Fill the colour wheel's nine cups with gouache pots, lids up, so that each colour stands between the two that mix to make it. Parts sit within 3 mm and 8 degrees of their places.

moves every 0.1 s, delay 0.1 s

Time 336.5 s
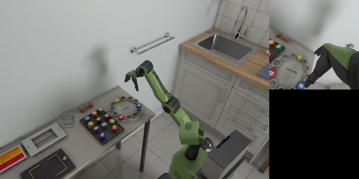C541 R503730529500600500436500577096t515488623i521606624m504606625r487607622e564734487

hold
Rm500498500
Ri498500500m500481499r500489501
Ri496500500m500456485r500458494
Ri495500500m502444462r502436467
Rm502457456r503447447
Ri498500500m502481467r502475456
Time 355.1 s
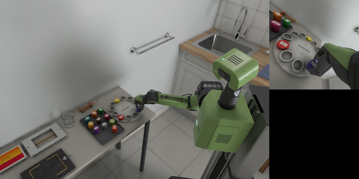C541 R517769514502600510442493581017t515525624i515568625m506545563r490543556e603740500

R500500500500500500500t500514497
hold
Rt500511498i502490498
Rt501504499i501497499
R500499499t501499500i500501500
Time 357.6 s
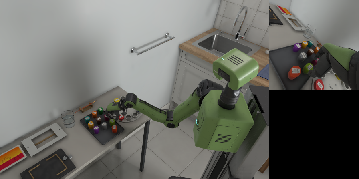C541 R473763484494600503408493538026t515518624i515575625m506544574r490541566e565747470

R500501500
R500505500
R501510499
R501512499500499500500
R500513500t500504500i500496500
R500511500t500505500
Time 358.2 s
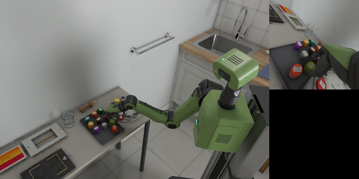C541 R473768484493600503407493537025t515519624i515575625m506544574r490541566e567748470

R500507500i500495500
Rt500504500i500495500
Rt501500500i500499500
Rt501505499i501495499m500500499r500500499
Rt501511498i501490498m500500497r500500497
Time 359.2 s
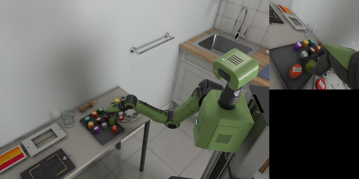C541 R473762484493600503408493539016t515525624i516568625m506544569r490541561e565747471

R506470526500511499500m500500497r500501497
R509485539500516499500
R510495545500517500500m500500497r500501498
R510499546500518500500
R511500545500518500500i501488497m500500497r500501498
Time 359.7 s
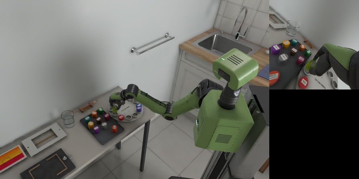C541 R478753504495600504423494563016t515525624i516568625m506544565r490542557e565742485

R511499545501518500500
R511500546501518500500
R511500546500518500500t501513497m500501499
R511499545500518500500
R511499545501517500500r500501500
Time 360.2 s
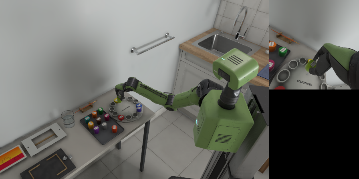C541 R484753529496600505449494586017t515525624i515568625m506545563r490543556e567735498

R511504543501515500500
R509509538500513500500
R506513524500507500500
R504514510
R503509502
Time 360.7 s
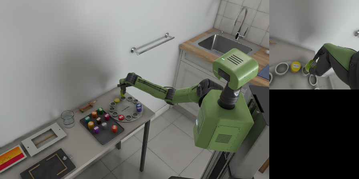C541 R488758545498600506465494594017t515525624i515568625m506545562r490543556e568731503

hold
R500500500
hold
hold
R500505499500499500500
R500510499500498500500
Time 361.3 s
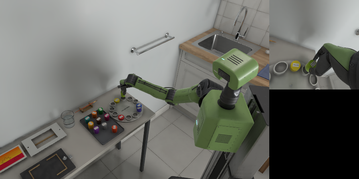C541 R488760545498600506465493593017t515525624i515568625m506545562r490543556e569732503

R500513499500498500500
R500513500500498500500
R500512500500498500500
R500511500500498500500
R500508500
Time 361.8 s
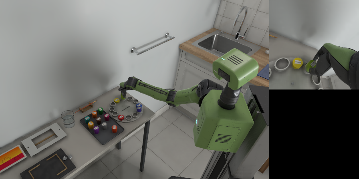C541 R488767545498600506461493592017t515525624i515568625m506545562r490543556e571733502

R500506500500499500500
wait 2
Rt501509498i501491498
R500500499t500503499i500497499
R500499499t500499500i500501500
R500498500t500498500i500502500
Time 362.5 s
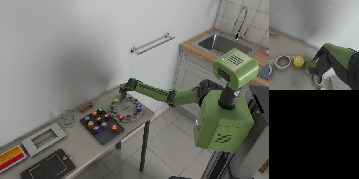C541 R488769545497600506460493591018t515524624i515569625m506545562r490543556e571734502

R500491500500501500500t500497500i500503500
R498483498t500496500i500504500
R488481488500496500500t500496500i500504500m500499505r500498504
R478483478500489500500i500503500m500499506r500497506
R471490471500484500500m500501507r500497507
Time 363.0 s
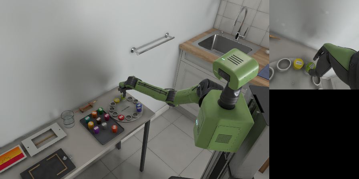C541 R485762542497600506457493590024t515519624i515574625m506544565r490542558e567733500

R468497468500482500500m500500506r500499506
R466500466500482500500m500500505r500500504
R464500465500482501500m500499504
R462500463500482501500r500500501
R462500462500483500500r500500501
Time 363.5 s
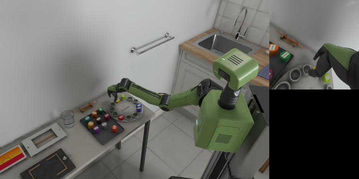C541 R466761524495600505429493570026t515519624i515575625m506544573r490540565e554734489

R462500462500484500500
R463500463500485500500
R466501466500486500500
R471503471500489501500
R480505480500493501500
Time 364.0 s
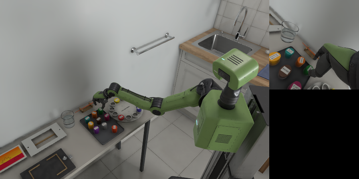C541 R446761505495600503412494547026t515519624i515575625m506543574r490540566e540728477

R489507488500496500500
R495505494500498500500
hold
hold
hold
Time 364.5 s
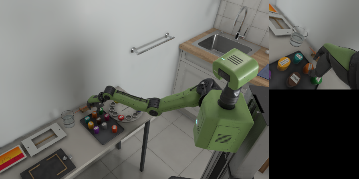C541 R441763500494600503409493542026t515519624i515575625m506543574r490540566e538727475

R501504500
R502509500
R501513499500500500500
R500512499t500504500i500496500
R500509500t500505500i500495500
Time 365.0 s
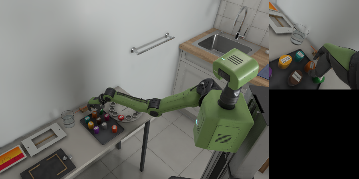C541 R442768500494600503409493542025t515519624i515575625m506543574r490540566e539728474

R500506500i500495500
R500503500t500504500i500495500
Rt500501500i500498500
Rt500506499i501493499m500500499r500500499
Rt501512497i502488497m500500497r500500497
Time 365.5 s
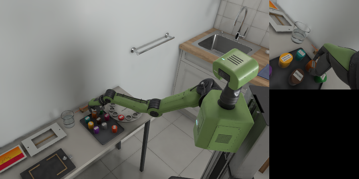C541 R442770500494600503409493542018t515524624i515570626m506543574r490540566e539728474

R500499500t501514497i502486496
R500492500t501514497i501486496m500500497r500500497
R501481500m500500497r500500497
R503468501500501500500m500500497
R508462504500503500500t501515497m500500497r500500497
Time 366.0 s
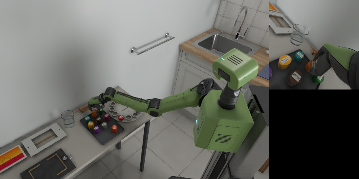C541 R442762501494600503410493542016t515524624i515568625m507544569r490541561e539727475

R521470512500507500500
R536484519500511500500m500500497r500501497
R543494524500513500500
R543500524500514500500
R539506521500513499500t501514496i502487497m500501498r500501498
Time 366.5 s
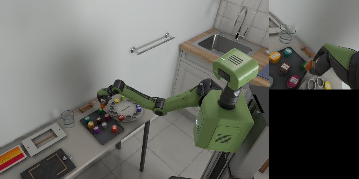C541 R461753510494600504420492559016t515525624i515568625m507544565r490541558e551734484

R532511518500510499500
R519514511500506499500
R508514505
R502508502
hold
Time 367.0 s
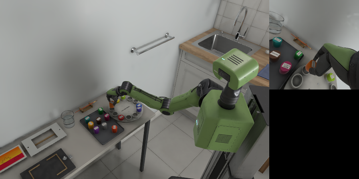C541 R470759515495600505426493567016t515525624i515568625m507545564r490542556e560738488

hold
R501506500
R501512499500499500500
R500514499
R500512499500499500500
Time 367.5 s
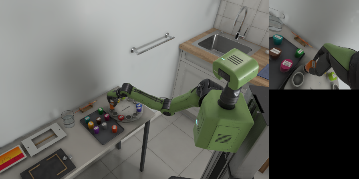C541 R470763515495600504426494566016t515525624i515568625m507545564r490542556e561739487

R500512499500499501500
R500512500500499500500
R500509500500499500500
R500505500
hold
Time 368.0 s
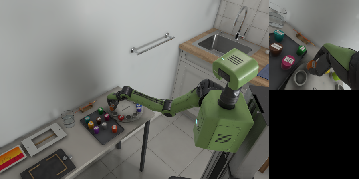C541 R470769515495600504424493565016t515525624i515568625m507545564r490542556e563740486

hold
Rt500507499i501493499
R500500500t500499500i500499500
Rt500498500i500501500
R500498500t500497500i500502500
R500491499t500497500i500504500
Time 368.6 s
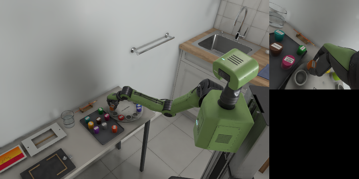C541 R470769515495600504424493565019t515523624i514570625m507545564r490542556e563740486

R499483496t500496500i500505500m500499503r500499502
R493481482500495500500m500499506r500499505
R488484467500489500500r500499506
R486492460500487500500m500500506r500499506
R487500463500487500500t500499500m500500505r500499505
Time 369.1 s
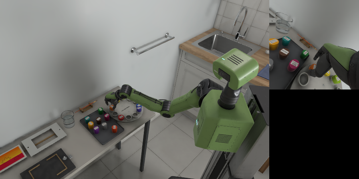C541 R467761506494600504418493557025t515519624i514575625m507543569r490541561e558740481

R490505473500490500500
R494507484500494500500r500500502
R498505493r500500501
R500503497m500500501
hold
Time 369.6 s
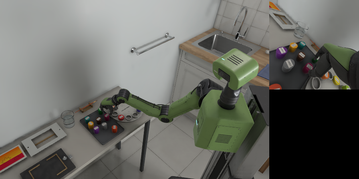C541 R463763496494600503411493546026t515519624i514576625m507543573r490540566e557741476

hold
R500505500500500500500
R500509499
R500512499500499500500
R500512499t500504500i501495500
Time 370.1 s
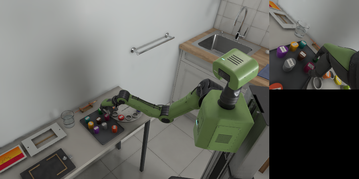C541 R463766495494600503411493546026t515519624i514576625m507543574r490540566e558742475

R500510500i501494500
R501507500t500504500i500494500
Rt500503500i500495500
Rt500503500
Rt500503500i500499500
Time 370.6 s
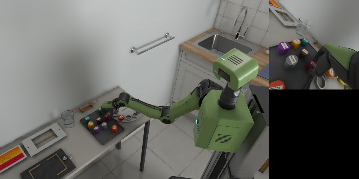C541 R463770495494600503411493545019t515523624i515569626m507543574r490540566e559743475

Rt500504499i500494498m499500499
R500498500t500509498i501489497m500500497r500500497
R500491500t501513497i502485496
R500480500500501500500t501514497m500500497r500500497
R505467501500502500500t501514497m500500497r500500497
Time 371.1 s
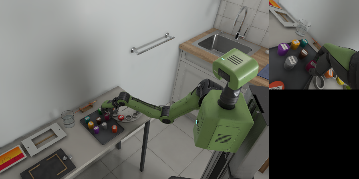C541 R463766495494600503411493546017t515523624i515567625m507543571r490540563e558742475

R513460501500504500500m500500497
R529471502500506500500m500500497r500500497
R545487503500508500500m500500497r500501497
R553496504500510500500
R553500505500510499500m500500497r500501497
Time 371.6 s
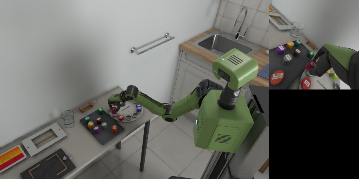C541 R478753496494600504417493555017t515523624i515567625m507544567r490541559e563744480

R549506504500509499500
R541510503500507499500
R526514502m500501498r500501499
R511515500
R503510500
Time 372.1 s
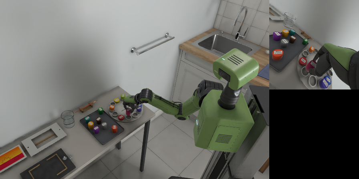C541 R499758497495600505424493565017t515523624i515567625m507544564r490542556e584747487

hold
hold
hold
R500506499500499500500
R500511498500498500500
R501513499500498500500
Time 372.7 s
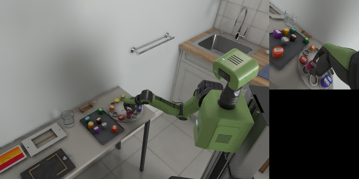C541 R499761497495600504423493564017t515523624i515567625m507545563r490542556e587748486

R501512500500498500500
R500512500
R500512499500498500500
R500509499
R500505500
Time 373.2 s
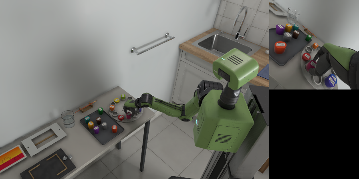C541 R500768497495600504421493561017t515524624i515567625m507545563r490542556e591749485

hold
R500501499
hold
hold
R500500500t501511498i501490498r500501500
